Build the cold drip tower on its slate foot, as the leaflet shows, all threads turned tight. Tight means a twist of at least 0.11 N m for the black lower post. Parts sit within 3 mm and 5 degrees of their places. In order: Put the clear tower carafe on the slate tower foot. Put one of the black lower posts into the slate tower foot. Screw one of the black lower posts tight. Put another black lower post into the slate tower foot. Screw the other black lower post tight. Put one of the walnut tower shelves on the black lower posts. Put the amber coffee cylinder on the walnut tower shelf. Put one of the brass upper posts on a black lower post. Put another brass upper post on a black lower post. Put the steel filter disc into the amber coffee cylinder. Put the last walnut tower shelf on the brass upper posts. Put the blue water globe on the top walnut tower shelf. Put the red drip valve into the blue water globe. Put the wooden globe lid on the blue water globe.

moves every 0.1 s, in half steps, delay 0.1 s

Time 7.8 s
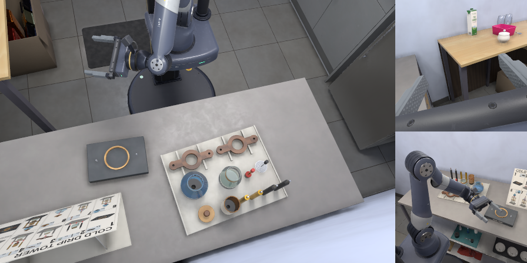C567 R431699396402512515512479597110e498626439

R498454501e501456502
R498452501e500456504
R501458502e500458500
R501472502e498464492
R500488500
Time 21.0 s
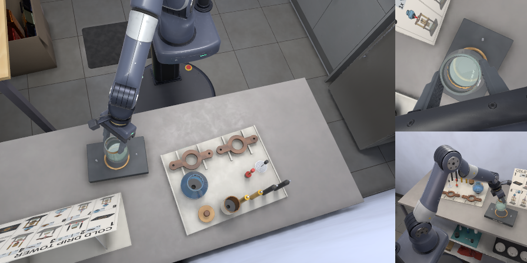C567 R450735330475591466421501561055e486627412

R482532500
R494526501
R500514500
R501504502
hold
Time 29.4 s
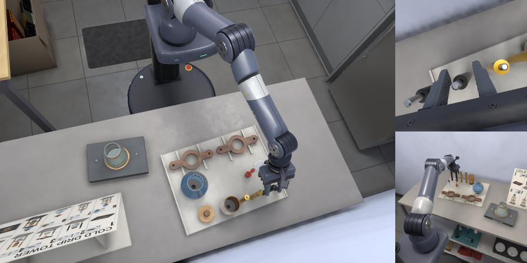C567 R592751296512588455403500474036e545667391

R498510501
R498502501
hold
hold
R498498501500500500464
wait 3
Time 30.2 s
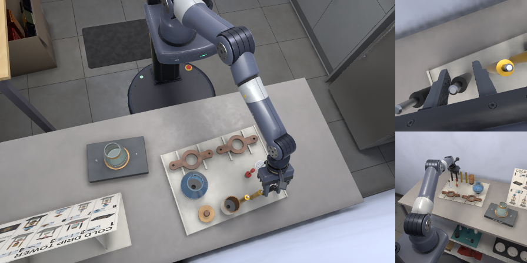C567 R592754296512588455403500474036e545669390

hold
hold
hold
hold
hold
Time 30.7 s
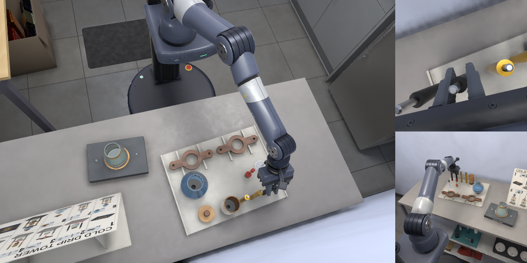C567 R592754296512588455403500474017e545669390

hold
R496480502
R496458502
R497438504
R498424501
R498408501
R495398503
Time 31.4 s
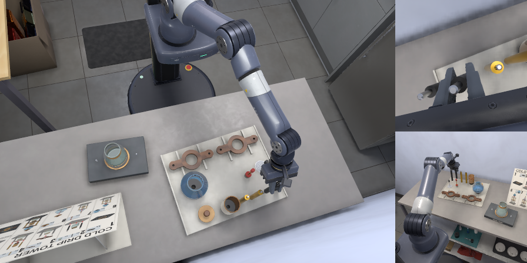C567 R592742296512588454403500474017e544663392

R479398507500504500500
R457408509500508500500
R430430512500512500500
R406458515500516500500
R396478516500518500500
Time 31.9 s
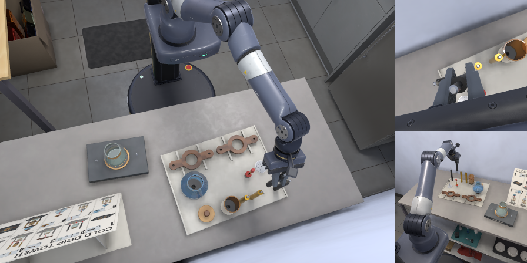C567 R583718297510588454402500480017e538649398

R395492519500520500500
R393500520500520500500
R393498520500520500500
R392498518501520502500
R394498517501518502500
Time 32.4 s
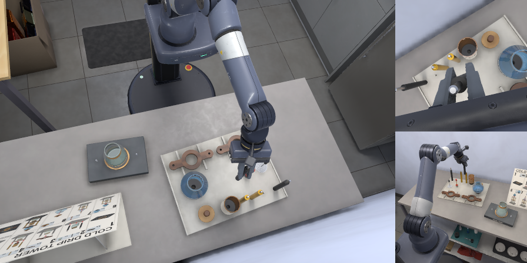C567 R555715302502588452400501498017e525635405

R395498519502518499500
R391498521500520500500
R393498520500520500500
R393498520500520500500
R396498521501520502500
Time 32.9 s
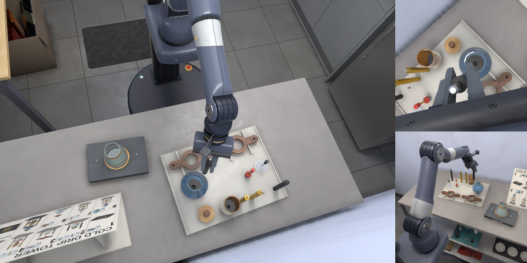C567 R526715307493588453401501516017e514628410

R393498520501520502500
R393498520500520500500
R391498521500520500500
R394498522500520500500
R396498521500518500500
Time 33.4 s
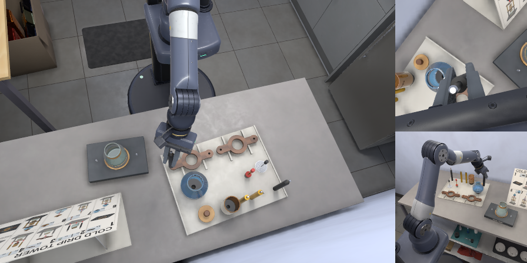C567 R497715312484588456406500534017e503625413

R395498519500518500500
R393498520501520502500
R394498522501520502500
R394498522498520501500
R393498520498520501500
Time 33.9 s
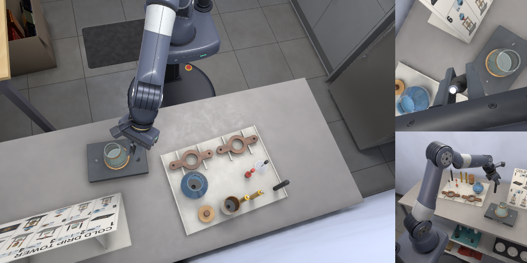C567 R468715317477589460414500550017e494624415

R396500521501520502500
R396504521501520502500
R398510522500518500500
R412528517500516500500
R429550515500514500500
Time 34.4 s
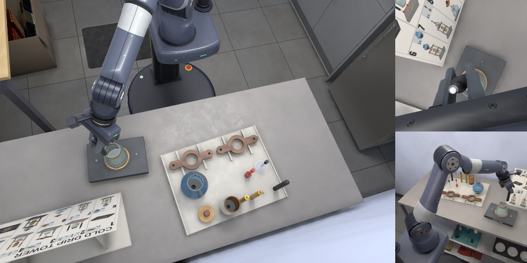C567 R439716322470588464424500565017e483626414

R454566511498510501500
R474572507
R490564503
R499550503
R502538504
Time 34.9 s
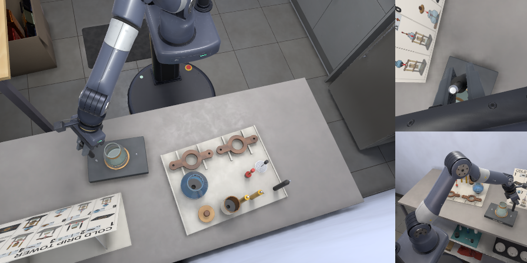C567 R427733324467588466429500571017e476634408

R501528502
R500516500
hold
hold
hold
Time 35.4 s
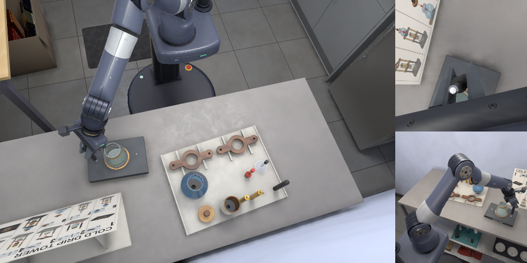C567 R427740324467588466429500571017e475637405

hold
R502498504
R504498503
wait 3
R501510502
R503522501
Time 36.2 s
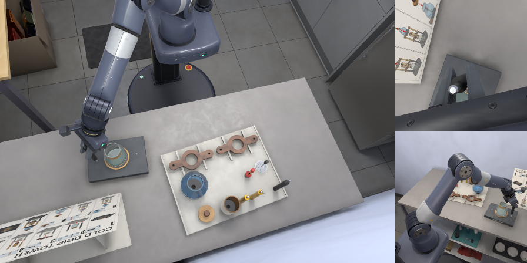C567 R428740324467588466429500571017e475636405

R503524501
R501518502
R501514502
R501514502
R501516502
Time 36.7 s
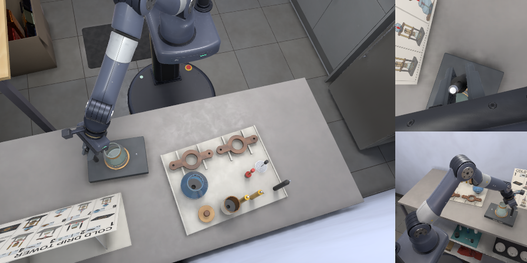C567 R428745324467588466429500571017e474639403

R501514502
R501508502
hold
hold
R502506504500500500512
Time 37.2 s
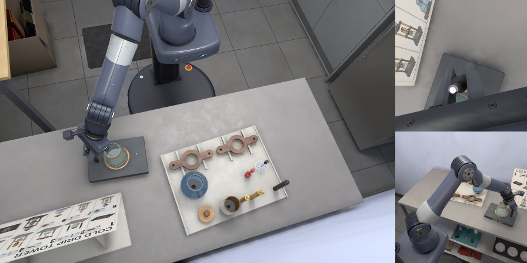C567 R428748324467588466429500571017e474640402

hold
hold
hold
hold
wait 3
R501498502503500496500
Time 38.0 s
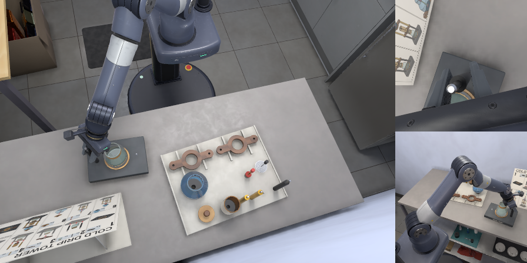C567 R428749324467588466429500571029e474640402

R502496504507500492500
R503496505513502486500
R505496506519500481500
R505496506524500476500
R508494507525500475500
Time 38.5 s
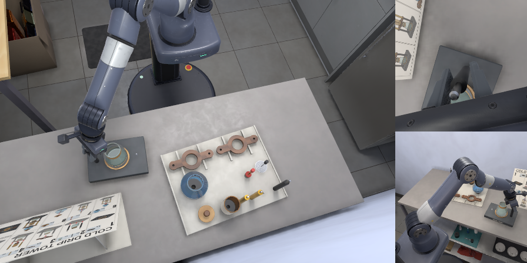C567 R429748325478595478429500571029e472642401

R509492509524500476500
R506494508522500477500
R504496507519500481500
R504496507513500486500
R505494504507500492500
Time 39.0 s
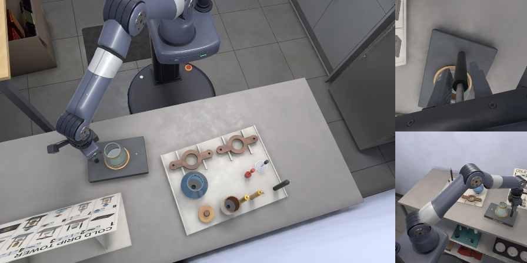C567 R431747326497600498429500571029e467651396

hold
R501498502
R501500502500500500500
hold
R500498500500500500471
hold
R498498501500524500500
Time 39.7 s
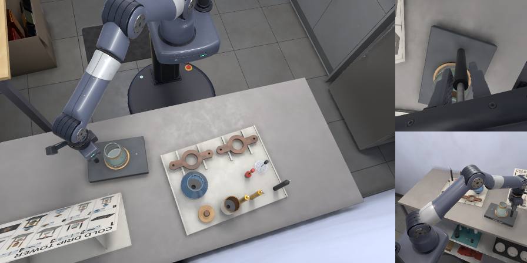C567 R431746326500600500429500571022e466653395

R500500500500568500500
R500500500500598500500
R498500501500608500500
R498500501498610501500
R498500501498608501500
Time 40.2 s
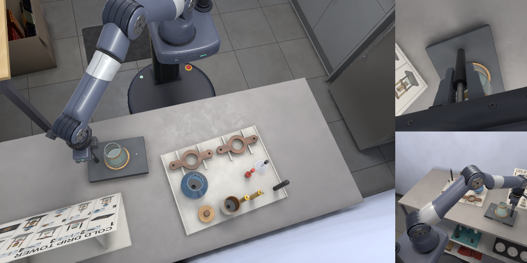C567 R431746326500600500496500600017e466653395

R498500501499608498500
R499500503497610499500
R499500503497610499500
R499500503497608499500
R499500503497608499500
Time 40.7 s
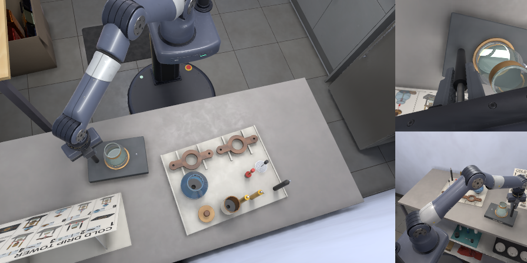C567 R431746326500600501583500556017e466653395

R499500503497610499500
R499500503498610501500
R501500502498608501500
R502500504498608501500
R502500504498608501500
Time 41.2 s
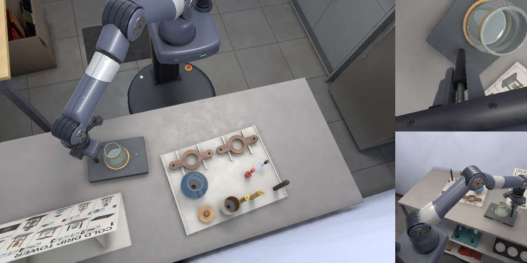C567 R430746326500600501591500458017e466654395

R502500504498610501500
R502500504498608501500
R501500502498608501500
R501500502498608501500
R501500502498608501500
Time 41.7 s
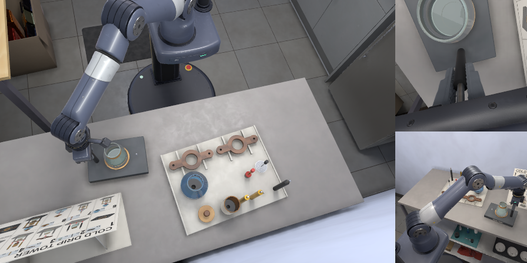C567 R430746326501600501511501401017e466654395

R503500501498608501500
R503500501498610501500
R503500501498608501500
R503500501498606501500
R502500499498608501500
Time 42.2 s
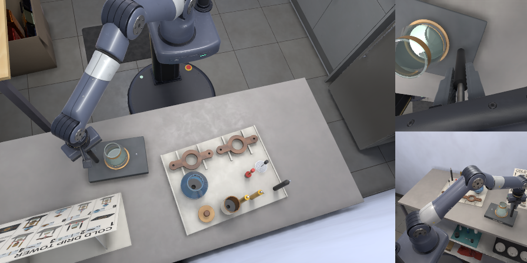C567 R430747326501600500421501439017e466653395

R502500499498610501500
R502500499498608501500
R500500500498584501500
R500500500500542500500
hold
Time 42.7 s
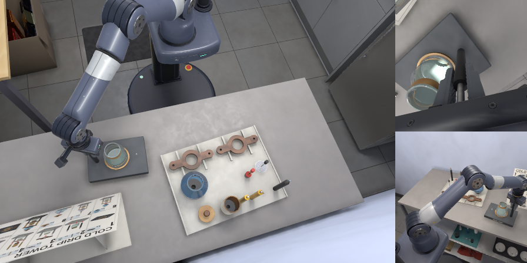C567 R431747326500600500403500523017e466653395

hold
R500500500498500501510
hold
hold
R501498502500498500500
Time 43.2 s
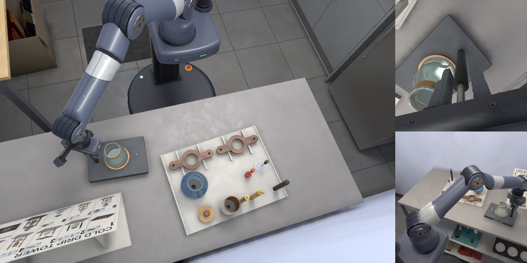C567 R431747326500600500403500525027e466653395

R501496502500492500500
R501498502500454500500
R501498502501412502500
R501498502501394502500
R501498502500390500500
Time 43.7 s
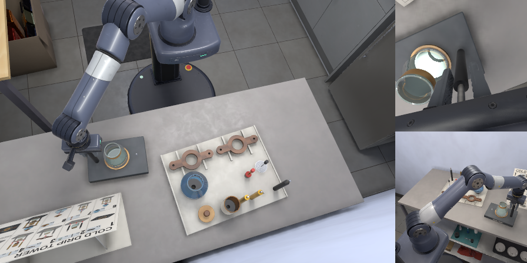C567 R431747326500600500402500480027e466653395

R501498502500390500500
R501498502500390500500
R501498502500390500500
R501498502501390502500
R501498502501390502500
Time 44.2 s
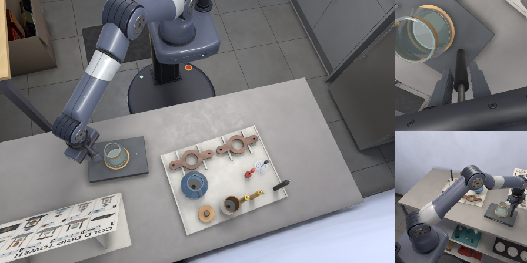C567 R431747326500600500467500405027e466653395

R501498502500390500500
R499500503500390500500
R499500503500390500500
R501498502501390502500
R501498502501390502500
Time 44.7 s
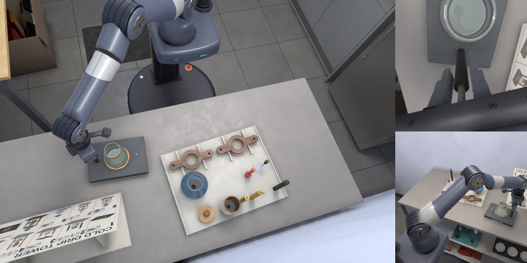C567 R430747326500600500565500424027e466653395

R501498502500390500500
R501498502500390500500
R501498502501390502500
R501498502501390502500
R501498502501390502500
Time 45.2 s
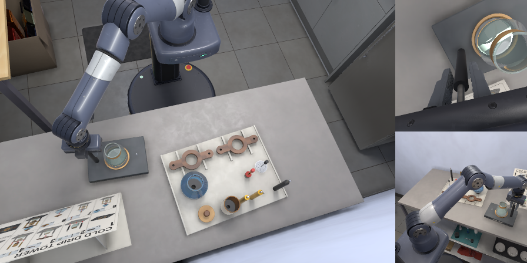C567 R431747326500600500598500518027e466653395

R501498502500392500500
R501498502500390500500
R501498502501390502500
R501498502501390502500
R501498502500390500500
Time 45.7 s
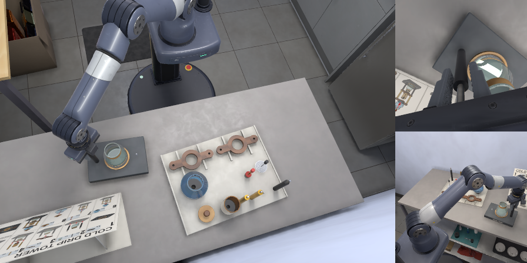C567 R431747326500600500535500594027e466653395

R499500503500390500500
R501498502501390502500
R501498502501390502500
R501498502500398500500
R501498502500438500500
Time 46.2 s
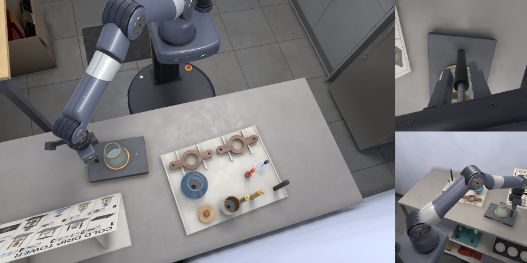C567 R431747326500600500437500578027e466653395

R501498502500476500500
hold
hold
R501498502500502500473
hold
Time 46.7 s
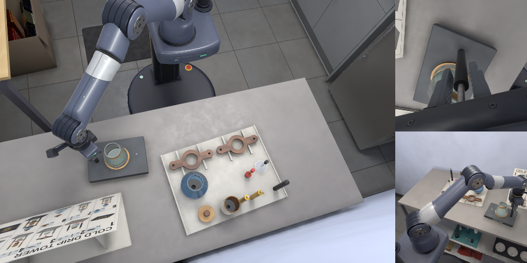C567 R431747326500600500424500565027e466653395

hold
hold
R501498502500508500500
R501500502498546501500
R501500502498586501500
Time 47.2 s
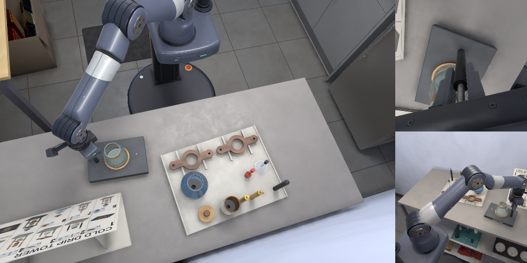C567 R431747326500600500428500570017e466653395

R501500502499606498500
R501500502497610499500
R501500502498612501500
R501500502499610498500
R501500502497608499500
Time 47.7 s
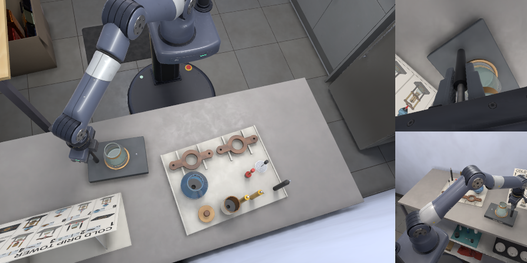C567 R431747326500600500520500598017e466653395

R501500502498610501500
R501500502497610499500
R501500502497610499500
R501500502497610499500
R501500502497610499500
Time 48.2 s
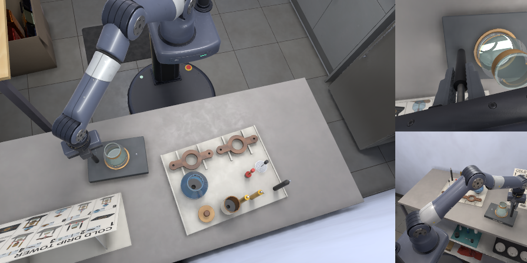C567 R431747326500600501595500532017e466654395

R501500502498610501500
R501500502498612501500
R501500502498610501500
R501500502498610501500
R501500502498610501500
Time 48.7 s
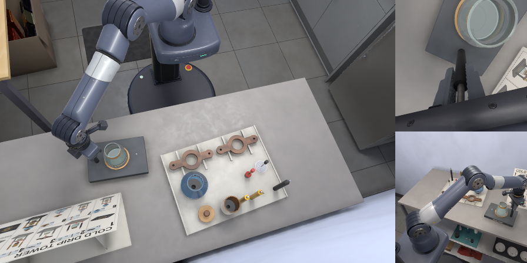C567 R431747326501600501576500435017e466654395

R501500502498610501500
R501500502498610501500
R501500502498610501500
R501500502498610501500
R501500502498610501500
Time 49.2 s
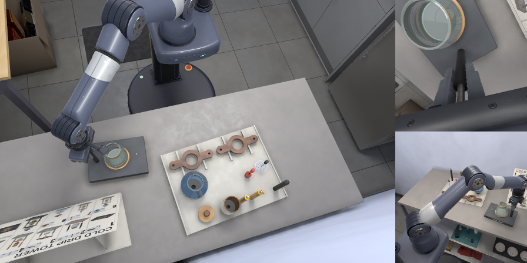C567 R431747326501600501482501402017e466654395

R501500502498610501500
R501500502498610501500
R501500502498610501500
R501500502500610500500
R501500502500608500500
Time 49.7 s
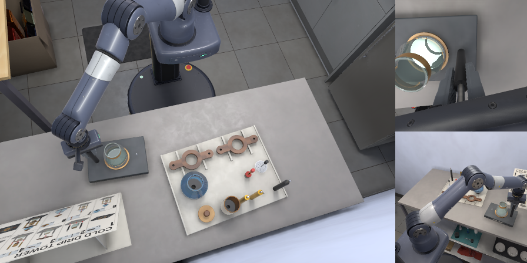C567 R431747326501600500406501466017e466653395

R501498502500602500500
R501498502500564500500
hold
hold
R501498502500500500500
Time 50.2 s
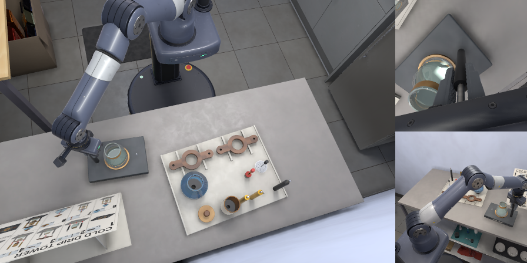C567 R431747326500600500403500524017e466653395

R501498502500500500510
hold
hold
hold
R501500502500494500500
R501500502500454500500
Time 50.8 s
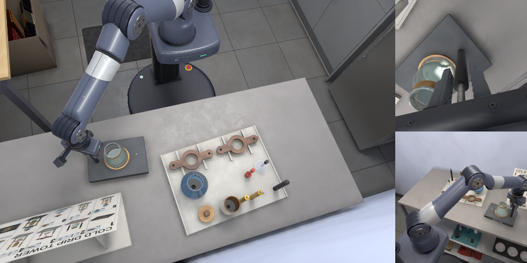C567 R431747326500600500403500525027e466653395

R501498502498412501500
R501496502499394503500
R501498502501390502500
R501500502502390499500
R499498503500390500500
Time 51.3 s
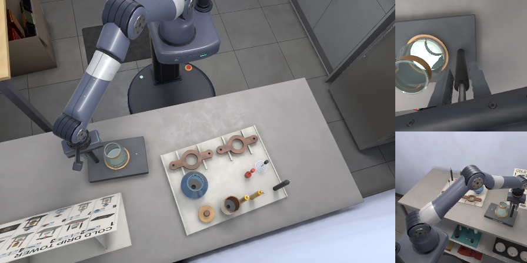C567 R431747326500600500412500452027e466653395

R499498503500390500500
R501498502500392500500
R500500500500390500500
R501498502501390502500
R501498502501390502500
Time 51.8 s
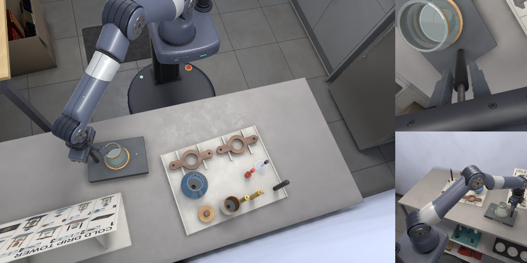C567 R431747326500600500497500400027e466654395

R501498502500390500500
R501498502500390500500
R501498502500390500500
R501498502501390502500
R501498502501390502500
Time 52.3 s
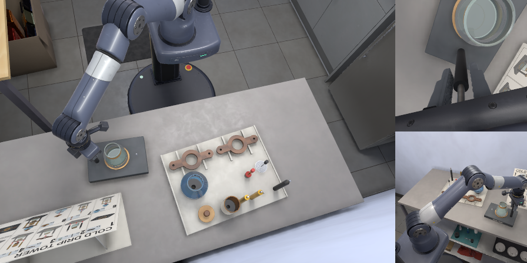C567 R431747326500600500585500447027e466653395

R501498502500390500500
R501498502500390500500
R501498502501388502500
R501498502501390502500
R501498502500390500500
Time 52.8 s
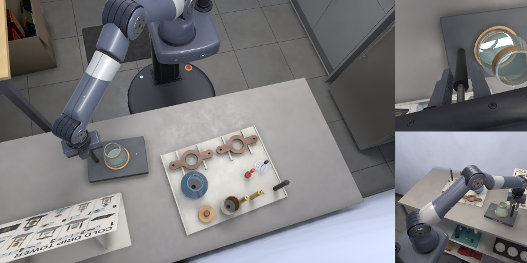C567 R431747326500600500589500546027e466653395

R499498503500392500500
R501498502501390502500
R501498502501390502500
R501498502500390500500
R501500502500390500500
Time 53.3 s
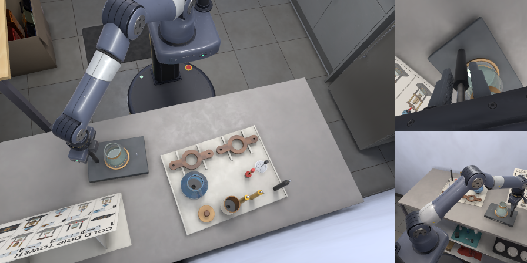C567 R431747326500600500505500600027e466653395

R501500502500388500500
R501498502500398500500
R499498503500438500500
R501498502
R501498502500496500500
